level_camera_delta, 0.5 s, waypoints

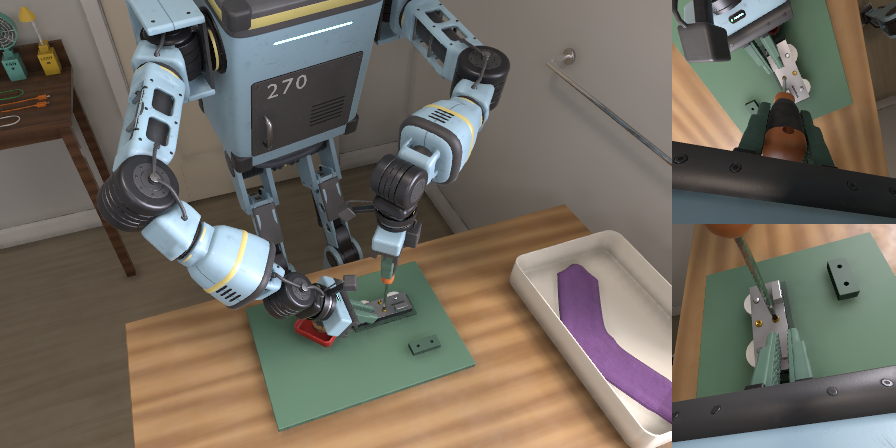R 57 896 617, 72 65 25, 33 0 -94, 10. L 93 756 632, 0 100 2, 34 -2 94, 31. Base. Camera 942, -1 72 70, 100 1 0

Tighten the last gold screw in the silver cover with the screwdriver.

R500500500500500500490 L498501499499634502469 B500500500
